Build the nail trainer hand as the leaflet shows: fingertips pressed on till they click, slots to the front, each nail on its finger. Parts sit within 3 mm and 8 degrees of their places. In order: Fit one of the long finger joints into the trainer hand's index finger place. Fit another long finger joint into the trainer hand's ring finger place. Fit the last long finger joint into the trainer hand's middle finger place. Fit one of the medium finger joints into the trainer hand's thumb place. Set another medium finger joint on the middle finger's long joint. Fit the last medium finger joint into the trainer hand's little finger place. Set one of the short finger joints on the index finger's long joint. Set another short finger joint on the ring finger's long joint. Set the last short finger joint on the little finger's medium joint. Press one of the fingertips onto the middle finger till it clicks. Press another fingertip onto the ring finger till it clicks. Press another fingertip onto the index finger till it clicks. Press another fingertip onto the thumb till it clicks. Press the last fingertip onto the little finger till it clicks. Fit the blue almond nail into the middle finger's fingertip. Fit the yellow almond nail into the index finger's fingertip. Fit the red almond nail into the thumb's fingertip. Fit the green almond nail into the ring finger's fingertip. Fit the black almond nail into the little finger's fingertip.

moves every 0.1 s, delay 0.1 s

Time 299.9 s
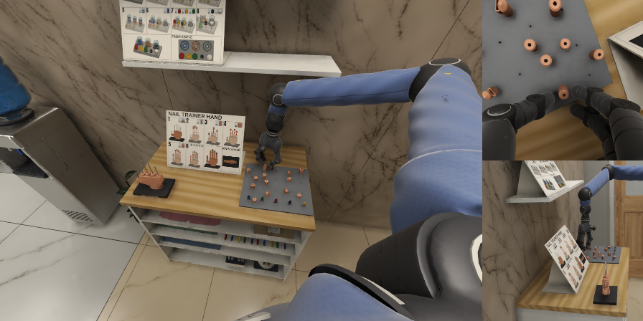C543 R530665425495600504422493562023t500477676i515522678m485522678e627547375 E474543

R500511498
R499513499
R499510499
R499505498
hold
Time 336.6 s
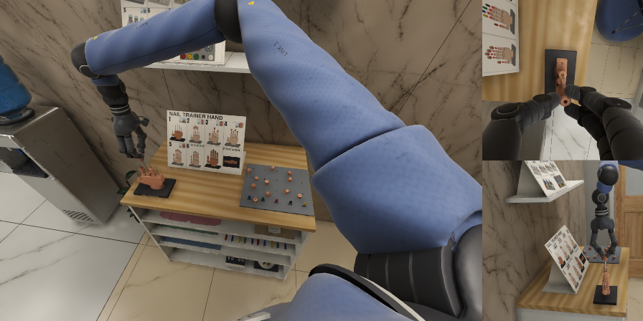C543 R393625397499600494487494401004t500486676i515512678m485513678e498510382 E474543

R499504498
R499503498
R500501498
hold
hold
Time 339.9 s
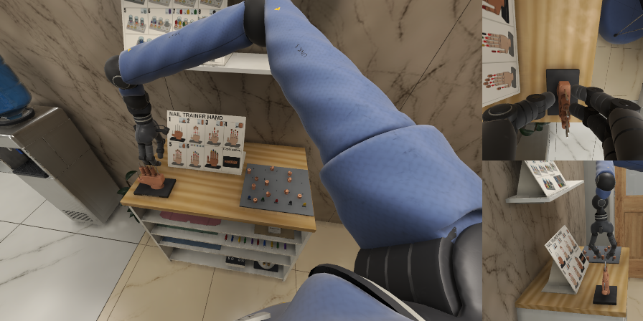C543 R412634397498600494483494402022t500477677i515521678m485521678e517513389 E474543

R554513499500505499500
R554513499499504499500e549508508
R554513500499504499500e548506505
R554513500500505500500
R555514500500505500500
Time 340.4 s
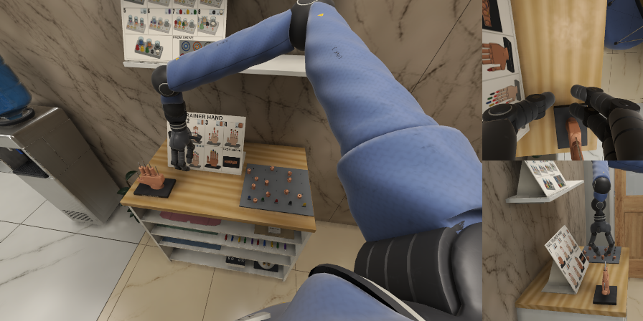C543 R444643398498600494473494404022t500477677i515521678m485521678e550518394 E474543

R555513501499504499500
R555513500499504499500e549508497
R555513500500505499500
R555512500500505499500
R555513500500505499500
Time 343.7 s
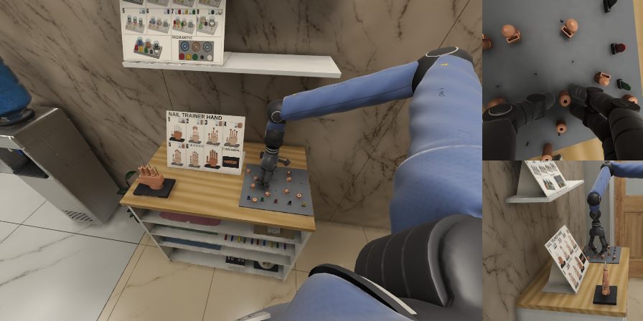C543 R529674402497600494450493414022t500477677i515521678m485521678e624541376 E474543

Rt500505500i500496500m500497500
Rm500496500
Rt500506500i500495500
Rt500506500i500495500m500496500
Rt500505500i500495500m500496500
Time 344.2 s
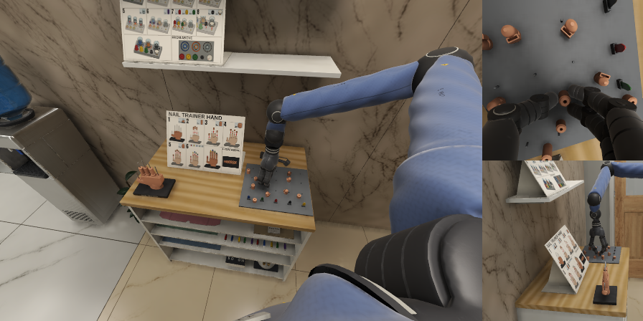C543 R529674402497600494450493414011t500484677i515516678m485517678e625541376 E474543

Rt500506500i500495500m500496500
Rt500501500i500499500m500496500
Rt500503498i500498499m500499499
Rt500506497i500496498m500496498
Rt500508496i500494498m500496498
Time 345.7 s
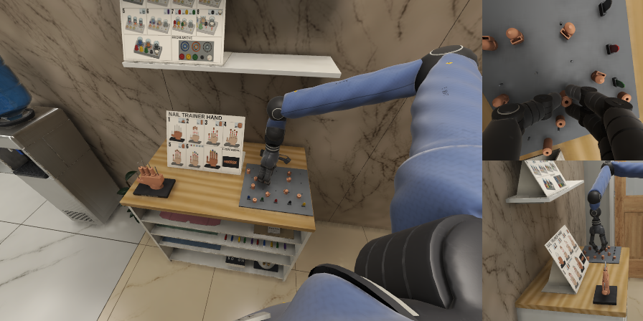C543 R529671402497600494450493414004t500487676i515513678m485515678e625540375 E474543

R493493499
R485489499e490494506
R470485498e478491513
R455483498e467490519
R448482498e460489521
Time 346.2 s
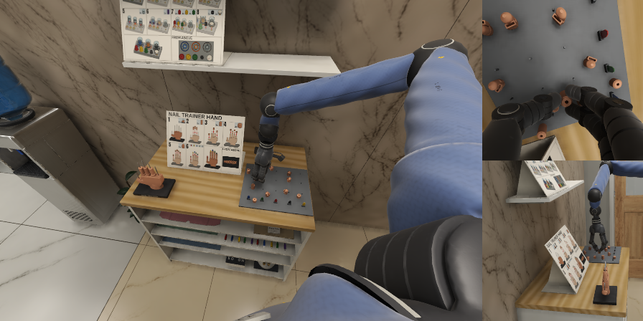C543 R520666402496600494450493414004t500487676i515513678m485515678e620538378 E474543

R447482498499500500500e458491520
R447482498e459491518
R447482498500499501500e459491516
R448482498e456493515
R447482499e457492513
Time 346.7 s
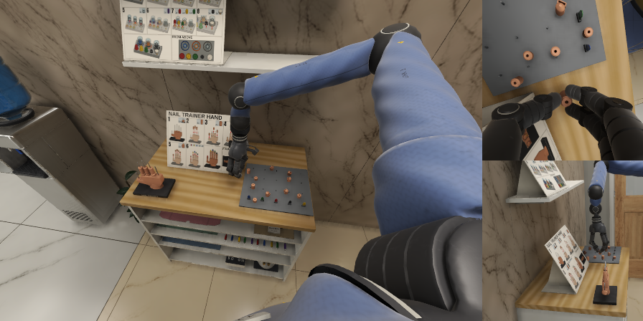C543 R489656401496600493451492413004t500487676i515513678m485515678e591530390 E474543

R447483499500500501500e456492511
R447482498
R447481498
R447483497
R447482498500499501500e453492504
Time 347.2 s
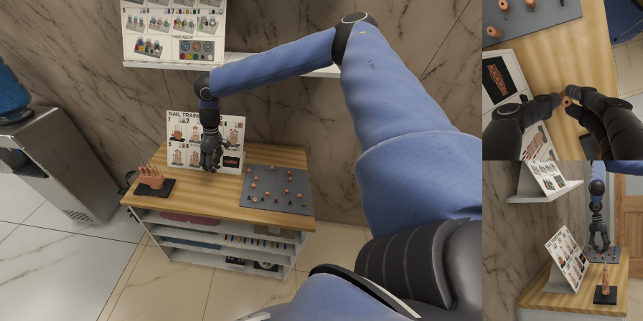C543 R464648400496600493451492413004t500487676i515513678m485515678e572526394 E474543

R447482498
R447482499t500506498m500494498
R447482498500500501500
R447482498e452495498
R447482498e452494496
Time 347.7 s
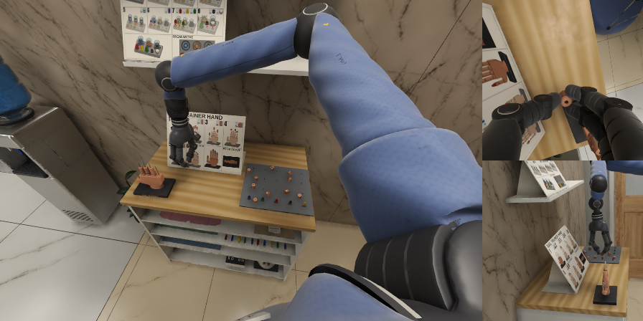C543 R433638400495600492452491413004t500487676i515513678m485515678e541521395 E474543

R447482498e451495494
R447483498500499501500e451496492
R447482498e451496490
R448482498e450497488
R448485498i500495498m500493497e449499486
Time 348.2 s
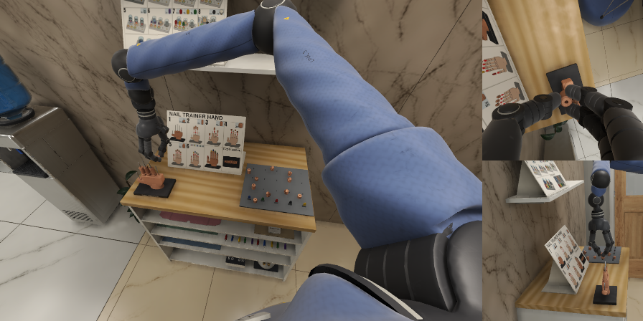C543 R407630399495599491453490412004t500487676i515513678m485515678e520519391 E474543

R450491498e448494482
R453506498t500507497e450498481
R458521498e453512484
R469537498e463528491
R480543499e475533496
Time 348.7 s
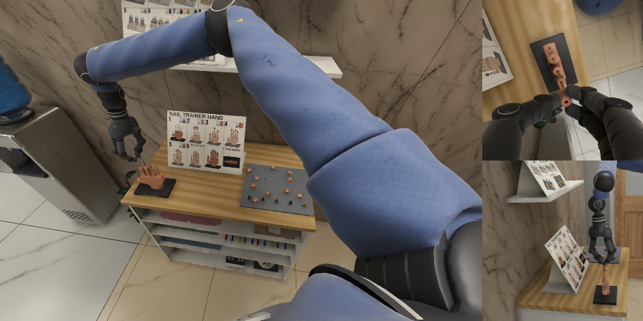C543 R383633399495599491453490412004t500487676i515513677m485514677e493518382 E474543

R491536499e487533501
R499524499
R501511499t500506498i500496499m500495498
Rt500505499i500497499m500496499
hold
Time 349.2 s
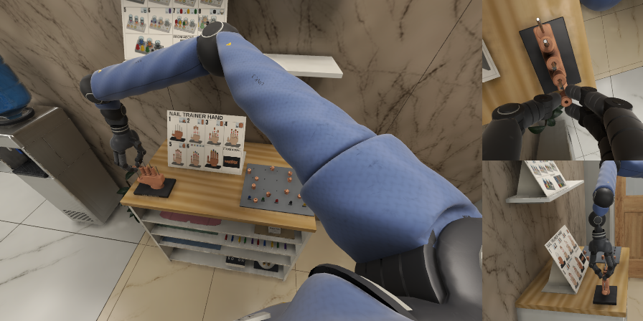C543 R379647399494599492453490412004t500487677i515513678m485515677e487529381 E474543

Rt500505498
Rm500495498
hold
R501500498
hold
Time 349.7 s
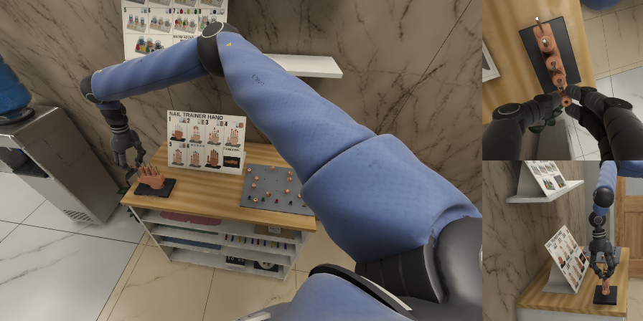C543 R379648399494599492453490412004t500487677i515513678m485515677e487530382 E474543

hold
hold
R499500498502499499500
R499501498503499497500
R498503498
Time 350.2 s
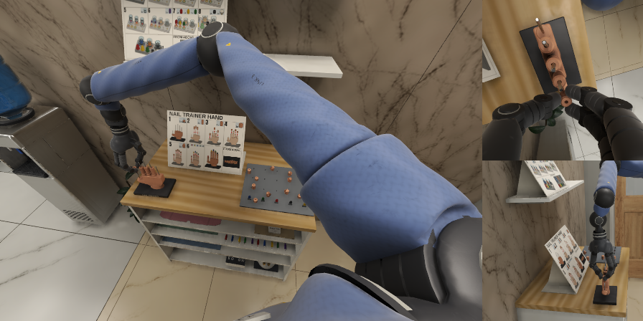C543 R379648399495600493453492412004t500487677i515513678m485515677e487530381 E474543

R499505498502500499500
R501506499
R501504499
hold
hold
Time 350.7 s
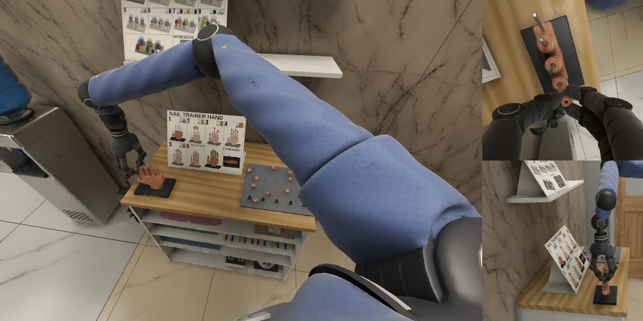C543 R379651399497600495453494412004t500487677i515513678m485515677e484531380 E474543

hold
hold
hold
R499499498
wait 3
R500508498
R500517498
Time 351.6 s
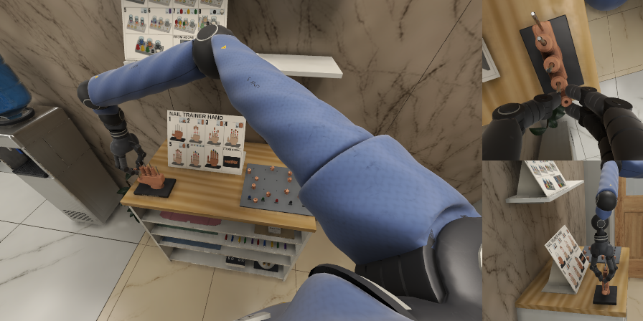C543 R379651399497600495453494412004t500487677i515513678m485515677e484531380 E474543

R500519499
R499514499t500504498i500498499m500497499
R500507498t500501500i500499500m500499500
Rt500499500i500501500m500501500
Rt500498500i500502500m500502500
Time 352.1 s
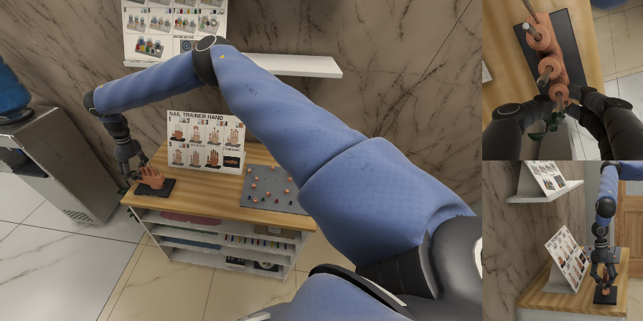C543 R379659399497600495453494412005t500486677i515513678m485515678e483536381 E474543

Rt500497500i500504500m500503500
Rt500496500i500504500m500504500
hold
Rt500496500i500502500m500501500
Rt500498500m500499500
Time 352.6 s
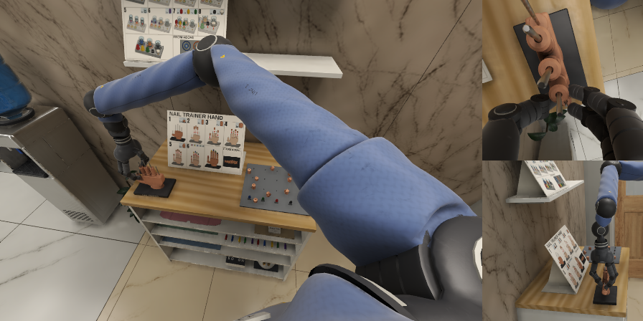C543 R379659399497600495453494412014t500482677i515517678m485519678e483536381 E474543

Rm500499500
Ri500501500
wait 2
R500491499t500497499i500503500m500503500
R501481499
R506467498t500497500
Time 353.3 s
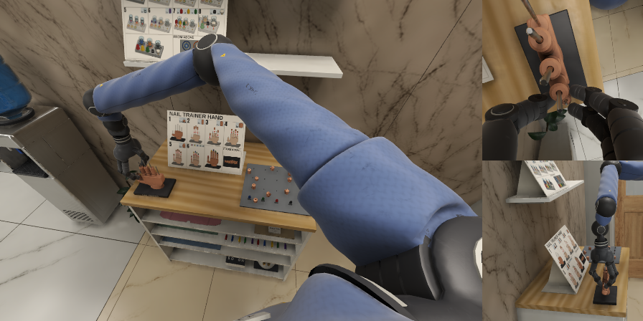C543 R379655399497600495453494412020t500478676i515521678m485520678e484534381 E474543

R512457496500499500500e513473502
R521453497500498500500e520469504
R528457496499498499500e527472506
R536465495499497499500e533476508
R541473495499497499500
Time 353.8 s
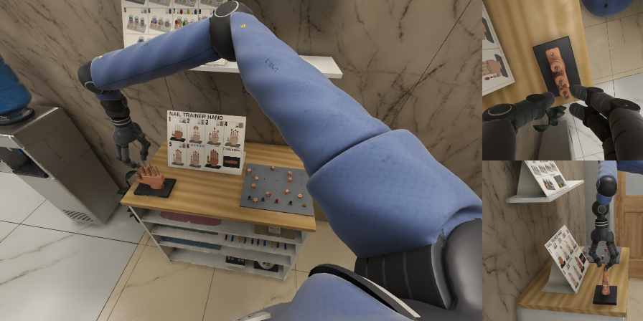C543 R390635398496600495456494411023t500477677i515522678m485521678e495521384 E474543

R547490494499496499500
R550506493499496499500
R551514494499496499500
R551516494499496499500e544504511
R552516494500496500500
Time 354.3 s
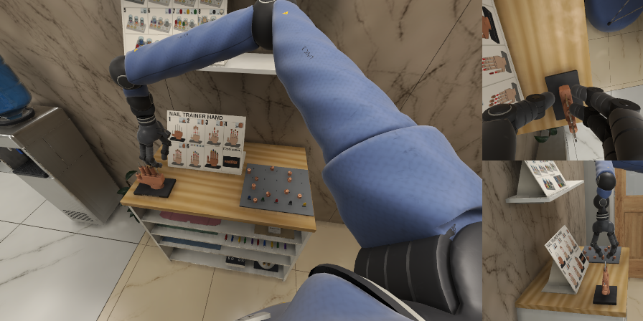C543 R415635395497600495462494408023t500476677i515522678m485521678e519516390 E474543

R552515494500496500500
R553515494499496499500
R552515495499496499500
R552516496499496499500e544507503
R552516496499496499500e544506501
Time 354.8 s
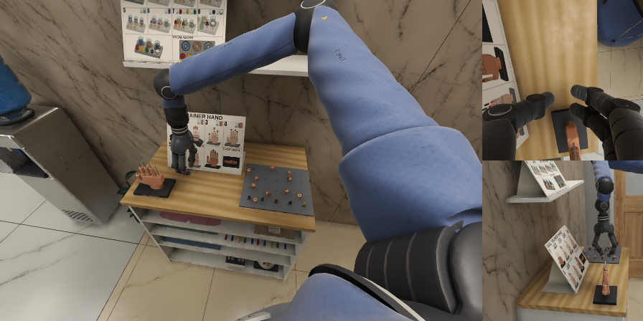C543 R446645393498600494470494405023t500476677i515522678m485521678e549519395 E474543

R551515496500496500500e546508500
R552514497500496500500e546509498
R552514497500496499500e545509497
R552515498499496499500e545510495
R551515499499495500500e546510493
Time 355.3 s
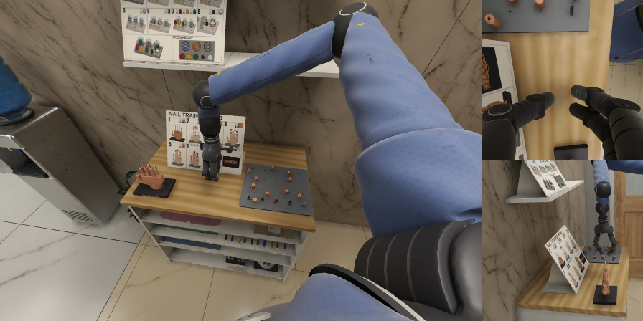C543 R474654392498600494477493403023t500476677i515522678m485521678e574523393 E474543

R552516500500496500500e546511491
R552515500500496499500
R551515501500496499500
R550515503500496499500e548521487
R547515505500496500500e548526485
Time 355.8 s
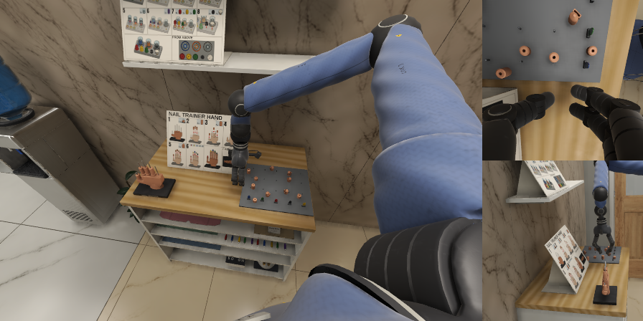C543 R499662394499600493484493401023t500476677i515522678m485521678e594527389 E474543

R534513504500497500500e532520489
R520511502
R507505501
hold
hold
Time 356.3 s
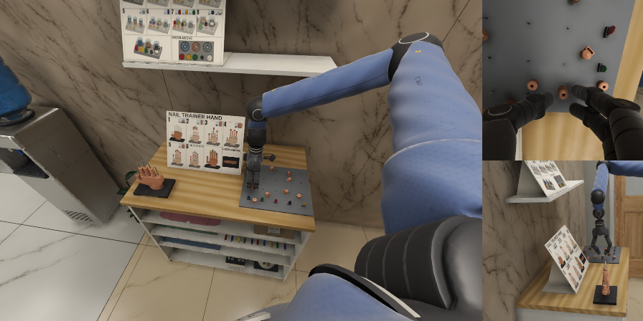C543 R512668396499600493488493401023t500476677i515522678m485521678e609535384 E474543

hold
hold
hold
hold
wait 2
R500505499
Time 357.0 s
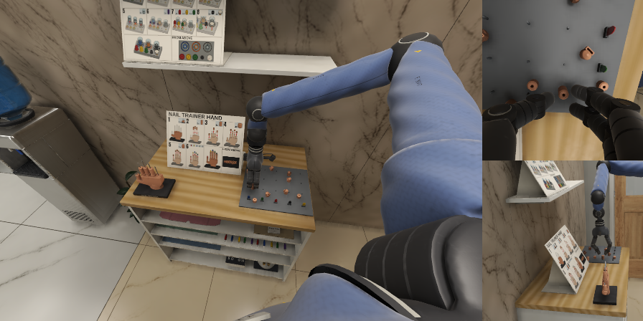C543 R512668396499600493488493401023t500476677i515522678m485521678e609535384 E474543

R500511500
R500513500
R499511499
R499506498
hold
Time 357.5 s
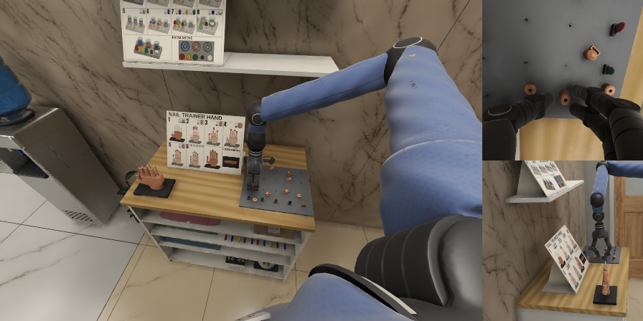C543 R512674396499600493488493401023t500476677i515522678m485521678e607539385 E474543

hold
Rt500504500i500496500m500497500
Rt500505500m500496500
Rt500505500i500495500
Rt500505500i500495500m500496500
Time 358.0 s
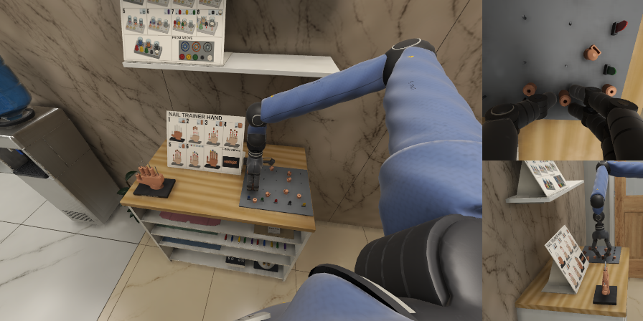C543 R512674396499600493488493401016t500480677i515518678m485519678e608539385 E474543

Rt500505500i500495500m500496500
Rt500505500i500495500m500496500
Rt500505500i500495500m500496500
Rt500501500i500499500m500501500
Rt500504498i500497499m500498499
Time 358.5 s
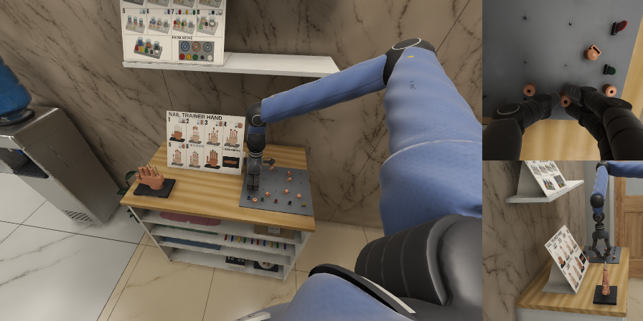C543 R512674396499600493488493401006t500485677i515513679m485515678e608539385 E474543

Rt500507496i500495497m500495498
Rt500509496i500493497m500493498
R500495499
R500492499m500493498
R499490499m500493497
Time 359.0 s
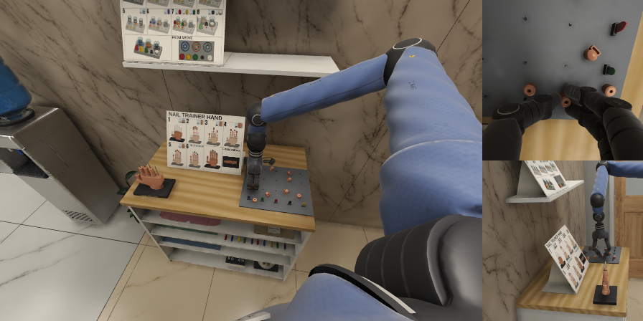C543 R513673396499600493488493401004t500487676i515512678m485515678e608538384 E474543

R499491499
hold
Rt500506498i500496499m500494498
Rt500505498i500497499m500495498
hold
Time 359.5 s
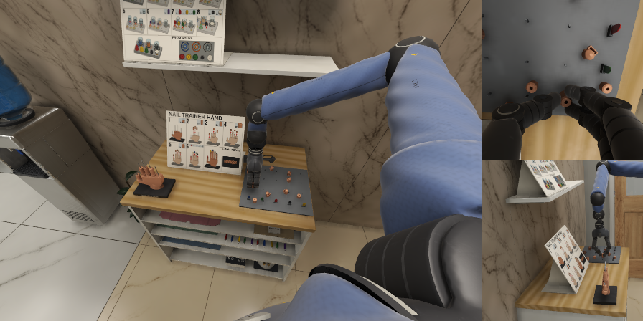C543 R512671396499600493488493401004t500487676i515512678m485514678e608537384 E474543

R499497498
R493493498
R485488499
R471484500e474490510
R458481500
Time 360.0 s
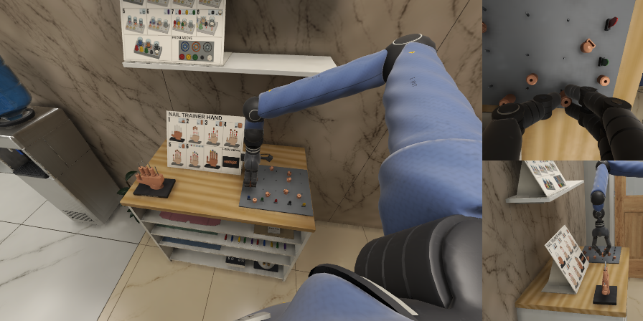C543 R506667396499600493488493401004t500487676i515512678m485514678e602535387 E474543

R450479500
R449480499
R449479500e457489511
R450479499e456488509
R449479499e456491508
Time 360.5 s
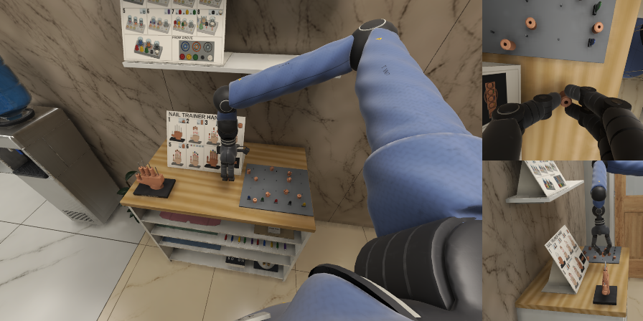C543 R480656396499600493488493401004t500487676i515512678m485514678e579528393 E474543

R449479500499499501500e456493507
R449480500e456492505
R449480500
R449480499
R449479500
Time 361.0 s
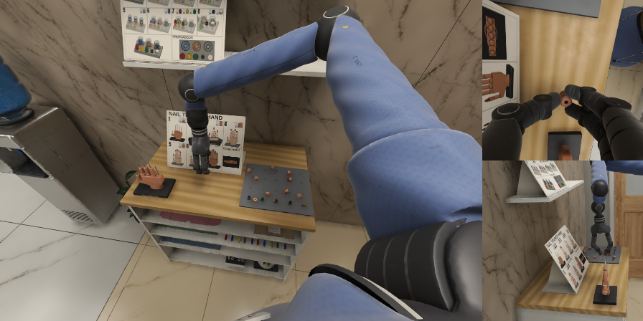C543 R455647397499600492489492401004t500487676i515512678m485514678e560523395 E474543

R449479500e455493499
R449479500e455492497
R449479499e453492495
R449480499e452493493
R449480500e454495492
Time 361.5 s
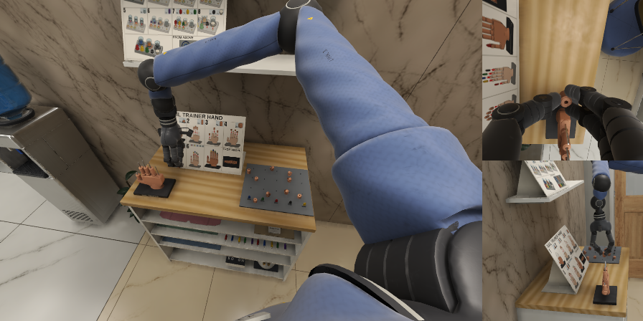C543 R425635397499600492489491401004t500487676i515512678m485514678e530518393 E474543

R449480500e453496490
R450480499500501501500e451486485
R450480499e448479480
R452482500
R458488499
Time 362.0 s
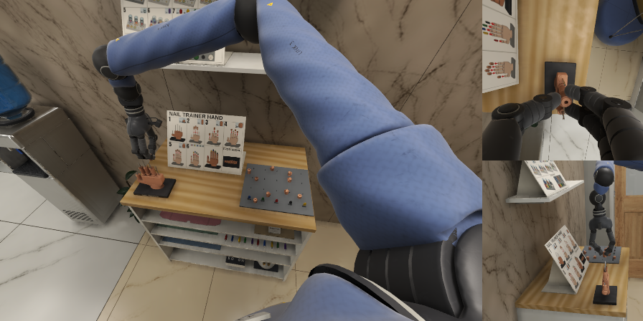C543 R401626397498600491488491401004t500487676i515512678m485514678e509511386 E474543

R470498500
R481506500
R491506499
hold
hold
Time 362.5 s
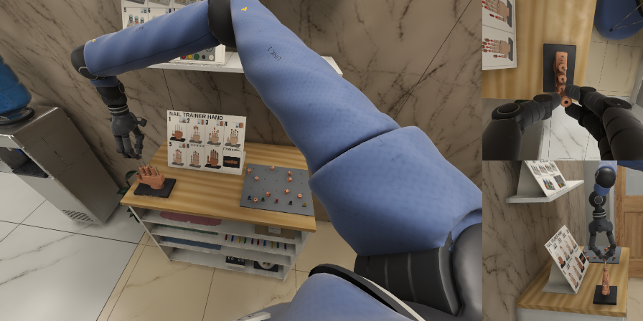C543 R389627398498600491488491401004t500487676i515512678m485514678e496512381 E474543

hold
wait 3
R500499498
hold
R500499498
hold
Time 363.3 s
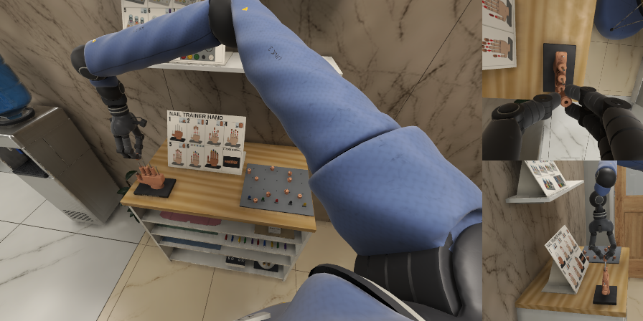C543 R389627397498600491488491401004t500487676i515512678m485514678e496512382 E474543

hold
R505499498
R510499497500499499500
R510501497
R507504498
R503505498
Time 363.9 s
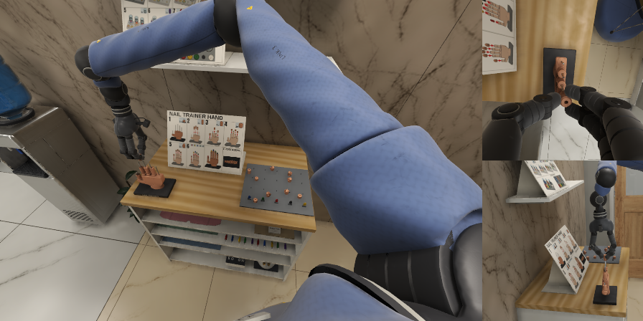C543 R393628397498600491488491401004t500487676i515512678m485514678e499513383 E474543

R500504498
R499504498
R500503498
R500501498
hold
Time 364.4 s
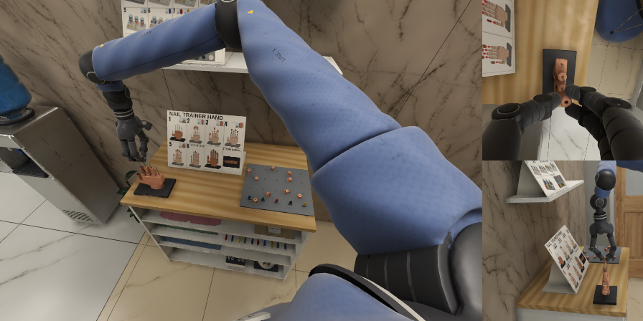C543 R394630397499600491488491401004t500487676i515512678m485514678e499514383 E474543

hold
R499508498
R499517498
R500519499
R500515498t500505499m500496499
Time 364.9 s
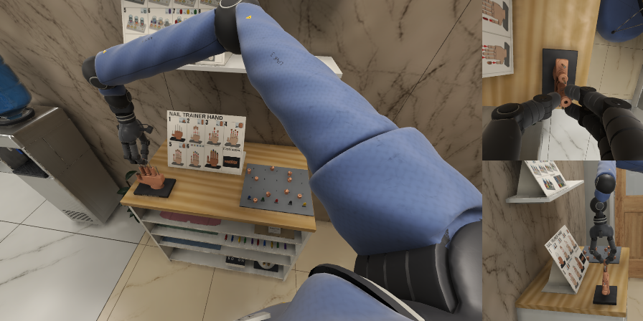C543 R393635397499600491488491401004t500486676i515512678m485514677e498516384 E474543

R500508498t500501500i500499500m500499500e497505500
Rt500499500i500501500m500501500
Rt500498500i500502500m500502500
Rt500497500i500504500m500504500
Rt500496500i500504500m500504500
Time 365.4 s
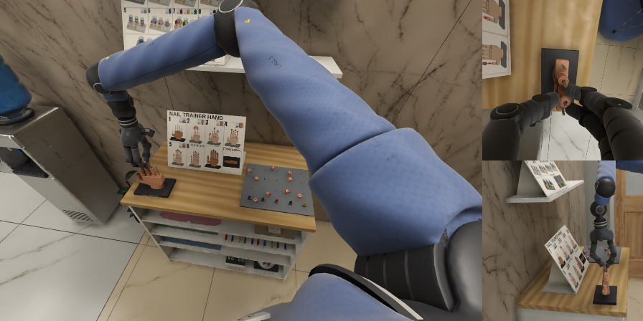C543 R393638397499600491488491401009t500484677i515514678m485516678e498518384 E474543

Rt500497499
Rt500498499i500503500m500501500
Rt500499500
Rt500499500i500502500
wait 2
R500491499t500497500i500503500m500503500
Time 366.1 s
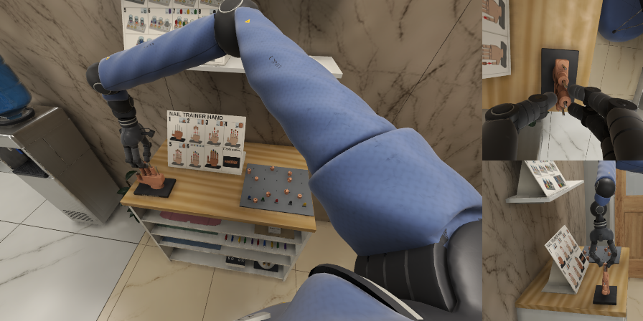C543 R393638397499600491488491401016t500480676i515518678m485519678e498518384 E474543

R503483499
R515480501501499500500
R529483504501497500500
R542491507501495500500
R550499509501494499500
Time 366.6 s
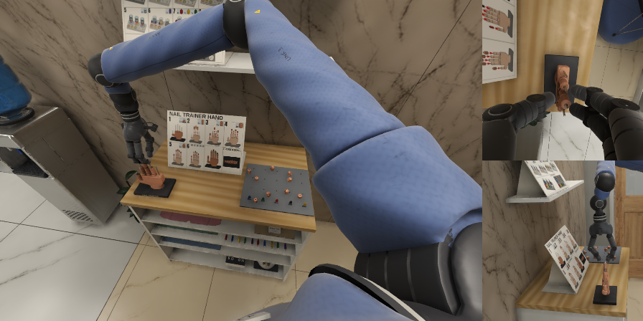C543 R400632398499600492491492401022t500477676i515521678m485522678e505513386 E474543

R553504510501494499500e542494509
R553503509501494499500
R553503508501494499500
R553503508501493499500
R554503510501493499500e543495503
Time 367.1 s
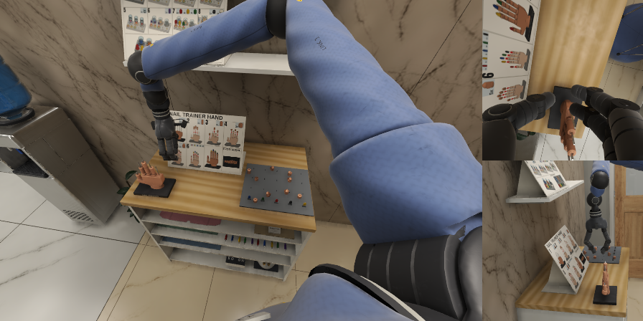C543 R431633404500600495503495400022t500477676i515521678m485522678e535509391 E474543

R554503510501494499500
R553502509501494499500
R553503509501494499500
R553503509501494499500e542499498
R554503509502494498500
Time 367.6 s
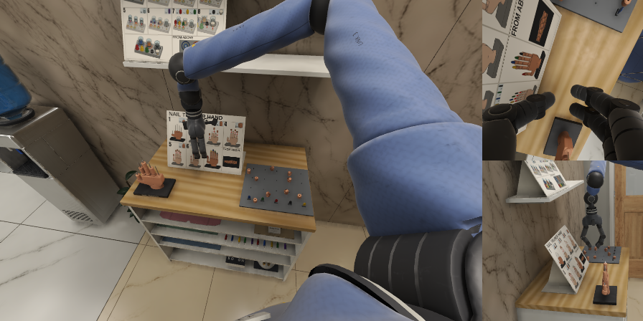C543 R460636411501600497515497401022t500477676i515521678m485522678e559507391 E474543

R553502509502494498500
R553503509501494499500
R553503509501494499500e547511494
R553503509501494499500e548518494
R551503509501494499500
